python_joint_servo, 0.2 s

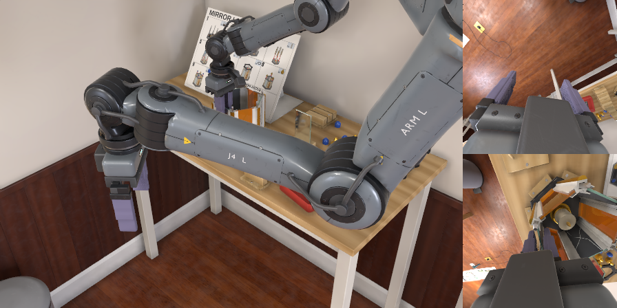R joints 16 22 35 40 -17 -64 17, 389 -588 139, 0 0 -100, -67 -74 0, 18. L joints 16 -6 -21 85 1 -103 21, 496 63 344, 0 0 -100, 0 -100 0, 94. Torso joints 754. Base. Camera 282 712 917, 6 -81 -58, -100 -5 -3
right.servo_j([0.280, 0.377, 0.610, 0.691, -0.296, -1.119, 0.305])
right.gripper.move(0.018)
left.servo_j([0.287, -0.111, -0.373, 1.488, 0.020, -1.795, 0.368])
left.gripper.move(0.094)
torso.move(0.754)
base.move(0.000, 0.000, 0.000)

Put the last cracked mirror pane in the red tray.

right.servo_j([0.271, 0.371, 0.618, 0.718, -0.303, -1.135, 0.309])
